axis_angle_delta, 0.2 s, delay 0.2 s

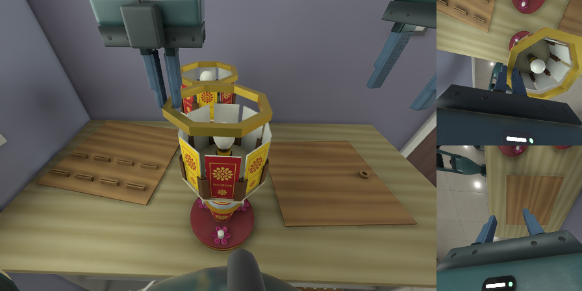R 382 -212 372, 0 0 -100, 93 37 0, 56. L 356 109 354, 0 1 -100, 7 -100 -1, 11. Base. Head 6 41. Camera 113 9 482, 75 8 -66, 11 -99 0

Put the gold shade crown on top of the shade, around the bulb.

right position: 0.0 0.0 0.0
left position: -0.6 -1.2 -2.0; rotation: -0.27 0.03 -0.96 1.6; gripper: 0.0
base: 0.0 0.0 0.0
head: -0.1 0.0
